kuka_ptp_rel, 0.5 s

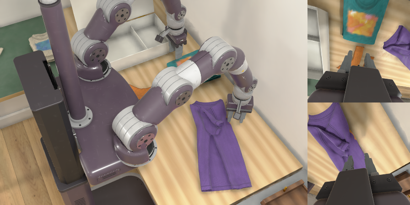R joints -9 55 9 85 2 29 -50, 517 -114 107, 2 2 -100, 84 -54 0, 36. L joints 10 44 -6 119 1 21 -8, 442 251 183, 4 0 -100, 5 -100 0, 39. Torso joints 777. Base. Camera -164 -778 1313, 28 57 -78, 90 -44 0

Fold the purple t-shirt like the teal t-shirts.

R: PTP_REL {A1 -5.05, A2 -1.25, A3 0.84, A4 1.48, A5 -0.58, A6 -2.09, A7 24.23}
L: PTP_REL {A1 6.47, A2 -5.83, A3 2.67, A4 8.48, A5 -0.55, A6 -3.77, A7 -7.50}
L: GRIP(45.4)
